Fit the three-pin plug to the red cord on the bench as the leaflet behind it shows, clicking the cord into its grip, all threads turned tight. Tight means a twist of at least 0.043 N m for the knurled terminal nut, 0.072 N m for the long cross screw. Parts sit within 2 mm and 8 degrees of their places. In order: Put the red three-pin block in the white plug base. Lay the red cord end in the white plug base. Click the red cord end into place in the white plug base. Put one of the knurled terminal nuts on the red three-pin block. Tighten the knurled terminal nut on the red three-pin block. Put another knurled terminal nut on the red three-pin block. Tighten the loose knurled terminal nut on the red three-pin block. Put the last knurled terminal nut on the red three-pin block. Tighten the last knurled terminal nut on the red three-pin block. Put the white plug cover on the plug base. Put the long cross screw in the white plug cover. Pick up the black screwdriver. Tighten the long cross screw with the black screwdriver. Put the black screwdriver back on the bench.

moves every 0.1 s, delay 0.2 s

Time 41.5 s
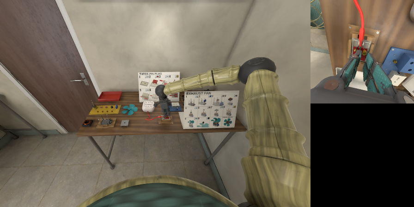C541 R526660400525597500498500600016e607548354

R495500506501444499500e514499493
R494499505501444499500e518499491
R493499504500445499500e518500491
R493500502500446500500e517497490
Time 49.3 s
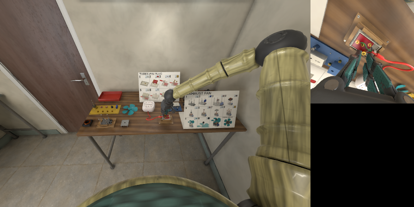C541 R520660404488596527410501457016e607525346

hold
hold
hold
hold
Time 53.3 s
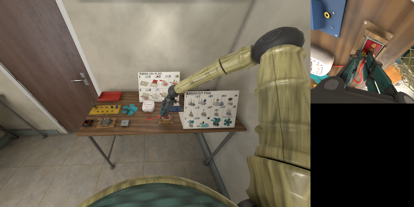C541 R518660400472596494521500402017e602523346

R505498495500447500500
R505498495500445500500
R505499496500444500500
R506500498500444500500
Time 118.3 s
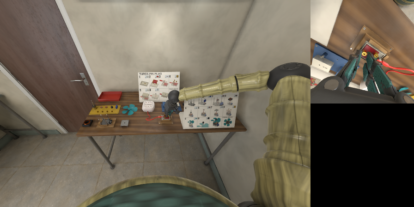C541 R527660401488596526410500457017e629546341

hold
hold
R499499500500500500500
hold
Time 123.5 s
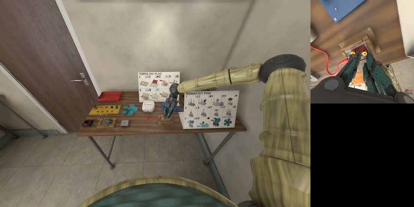C541 R526660395482596478579501439016e621543345

R507499499500444499500
R506499501499444499500
R507500502499444499500
R506500503500444500500
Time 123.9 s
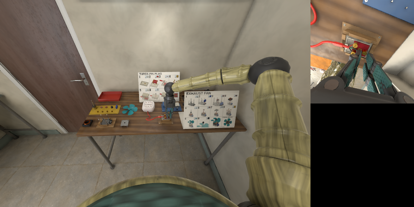C541 R529659394504596472599500517016e615546349

R505500504500444500500
R504499506500444500500e496497501
R502499507500445500500e499498500
R501500507500445500500
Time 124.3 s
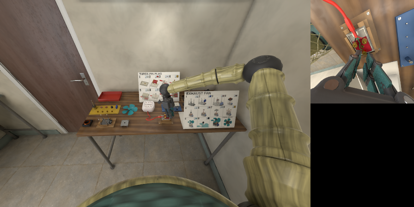C541 R532660396524596484554500584016e610545352

R500500507500444500500
R498500506500444500500
R496499506500445500500
R496499506500445500500
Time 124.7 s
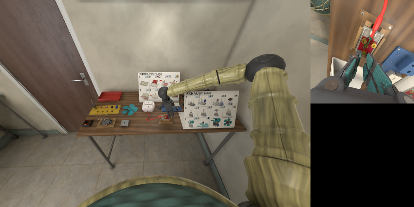C541 R532660399528596507475501597016e611544351

R495500505500445500500e520500489
R494500503500446500500e522502488
R493500502500447500500e517494488
R492501501500448500500e500471490
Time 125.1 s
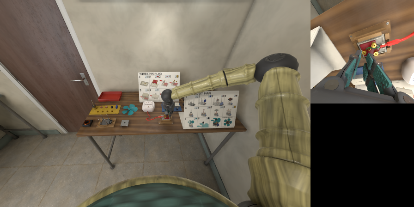C541 R531660401514596525412501548016e617542347

R493501499500452500500e484456492
R494499498500458500500e479456493
R495499498500462500500e491477494
R496500499500466500500e504497496
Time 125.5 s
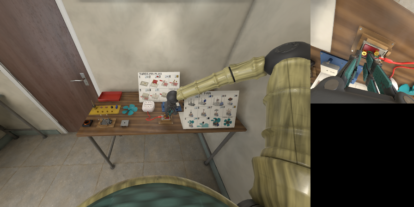C541 R528660401494596528403500476016e617532343

R498502498500471500483
R498501499500482500500
R498499499500493500500
hold
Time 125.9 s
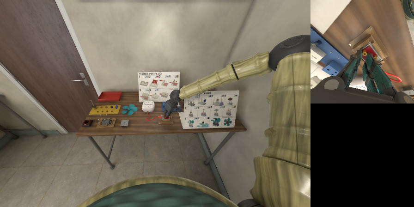C541 R526660401482596523424501435011e616528341

hold
hold
R501500501500514500500
R503500502500529500500e488492503
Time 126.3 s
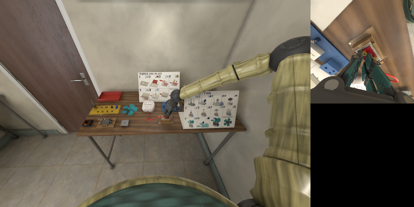C541 R526660401481596522425501433010e618528341

R503500502500537500500e500508504
R504500501500540500500e515531505
R505500501500543501500e521543506
R506500501500546501500e508532508
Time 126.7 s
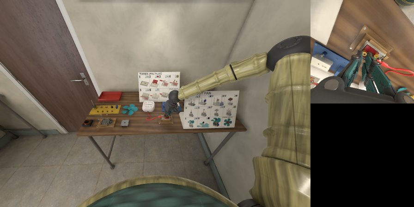C541 R528660402492596527405501470010e616528342

R506500500500549500500e491513510
R505499497501552499500e481503512
R505499496501555499500
R505500495500556500500
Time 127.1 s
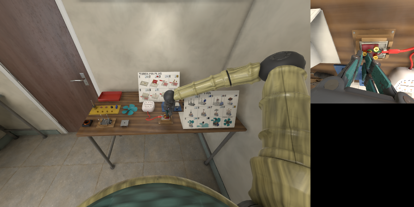C541 R530660401511596526407500537010e619540345

R504501494500556501500
R503500493500556500500
R501499493500556500500
R499500492500556500500
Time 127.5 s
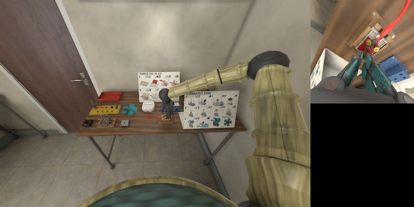C541 R532661399527596510464500593010e610541350

R498500492500556500500
R497500493500556501500e504509501
R496500494500556501500e507508499
R494500495500556500500e510506497
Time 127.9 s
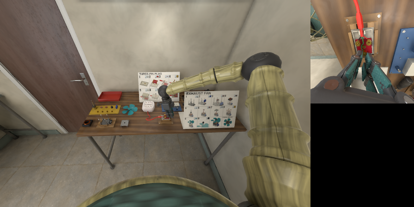C541 R532661396526596487545500589010e607543352

R493500496500556500500
R492500497501555500500
R492500498501555500500
R492500500501556501500
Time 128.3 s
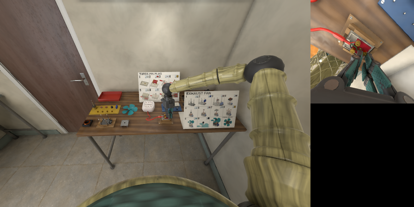C541 R530661394508596472596500527010e611545351

R492500502500556501500
R493500503500555500500
R494500504500554500500
R495500504500547500500
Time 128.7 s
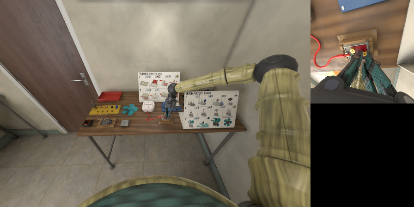C541 R526661394485596475585500448010e617543347

R497500504500536500510
R498500503500522500506
R499500501500509500500
R500500499500502500500
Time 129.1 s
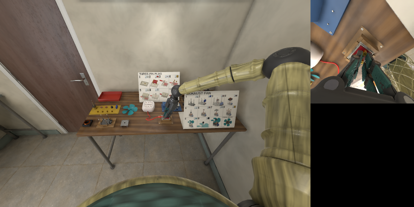C541 R525661396474596489539500408017e619537344

hold
hold
hold
R500499498500482500500
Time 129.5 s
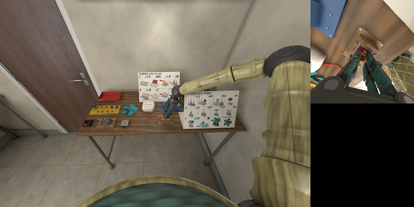C541 R525661396473596490535500406016e619535343

R502498496500462500500
R504498495500451500500
R505498496500447500500
R505498496500445500500
